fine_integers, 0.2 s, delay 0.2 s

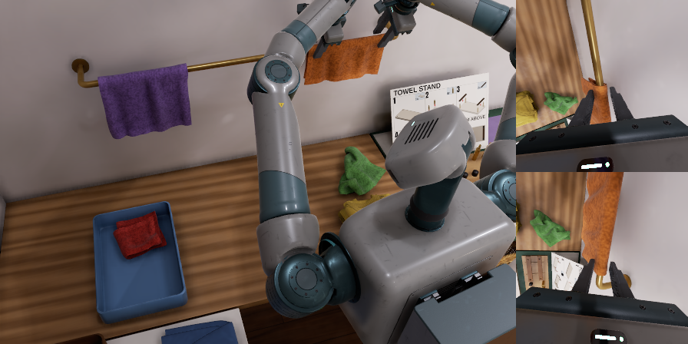R 729 -399 1310, 48 -8 -88, 86 -15 48, 36. L 765 -192 1309, 48 -8 -88, 86 -16 48, 39. Base. Camera -296 489 2099, 62 -29 -73, -42 -91 0
72853,-39908,131030,20809,17513,4496,3603,76475,-19205,130926,20887,17435,4530,3872,0,0,0

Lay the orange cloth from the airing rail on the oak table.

72827,-39906,131012,20746,17486,4470,3004,76499,-19174,130923,20887,17437,4523,3272,2,2,-2
